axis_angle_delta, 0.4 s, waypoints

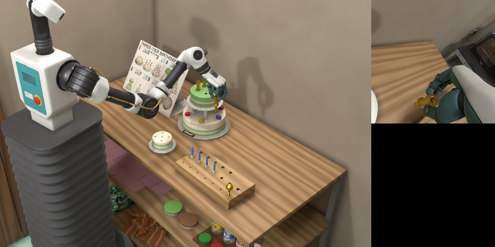R 565 -420 298, -1 0 -100, 34 -94 -1, 18, tips 15 29 125, 24 61 125, 6 63 125, -10 42 60, -22 40 54. Base. Camera -1005 -1460 1443, 65 50 -57, 61 -79 0

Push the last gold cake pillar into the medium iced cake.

position: 8.6 10.9 1.1; rotation: -0.01 -0.04 1.00 7.7; gripper: 0.2; thumb: 0.0 0.5 -0.1; index: 0.0 -0.2 -0.1; middle: 0.0 -0.2 -0.1; ring: 0.0 0.0 0.0; little: 0.0 0.0 0.0
base: 0.0 0.0 0.0
